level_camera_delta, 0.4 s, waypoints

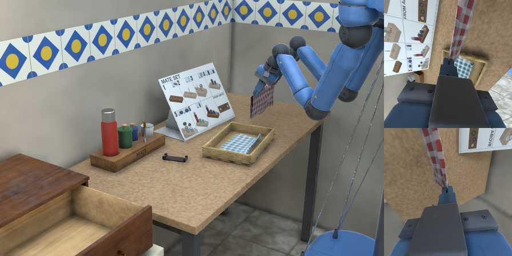R 409 663 2364, -39 89 23, -77 -46 45, 2. L 299 663 2179, -39 89 23, 77 46 -45, 2. Base. Camera 866, 0 36 93, 100 0 0

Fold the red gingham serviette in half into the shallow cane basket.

R443492415501497502498 L448492411501496502499 B500500500
